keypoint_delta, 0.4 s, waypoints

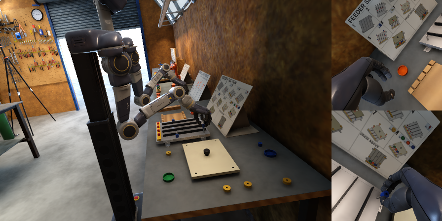R 146 436 947, 4 100 2, 100 -4 6, 10, tips 15 35 124, 24 59 125, 6 61 125, -10 43 56, -22 42 51. L 74 376 1387, 0 100 0, -96 0 29, 27, tips 15 -26 124, 24 -68 126, 6 -68 125, -10 -41 66, -21 -39 59. Base. Camera 519, -5 33 94, 99 14 0

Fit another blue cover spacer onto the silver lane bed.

R500510500511500501491501500t500508498i499497499m500495498r500500500l500500500 L501500500505501497496500500t500500500i500500500m500500500r500500499l500500500 B500500500
